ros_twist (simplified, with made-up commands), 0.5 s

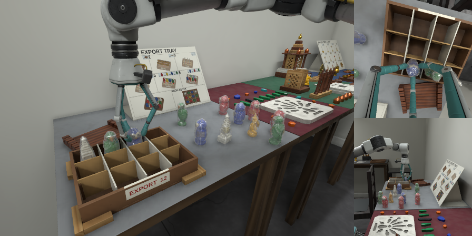R 642 61 72, 1 1 -100, 36 93 1, 35, tips 0 -24 199, 21 12 200, -20 12 200. Base. Camera 211 219 320, 74 -53 -41, -58 -81 -1

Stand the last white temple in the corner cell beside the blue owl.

twist: {linear: {x: -0.002, y: -0.005, z: 0.060}, angular: {x: 0.00, y: 0.00, z: 0.00}}
gripper: {position: 0.050}
thumb: {thumb_x: 0.000, thumb_y: -0.014, thumb_z: 0.000}
index: {index_x: 0.015, index_y: 0.009, index_z: 0.000}
middle: {middle_x: -0.015, middle_y: 0.009, middle_z: -0.001}
cmd_vel: {linear: {x: 0.000, y: 0.000}, angular: {z: 0.000}}
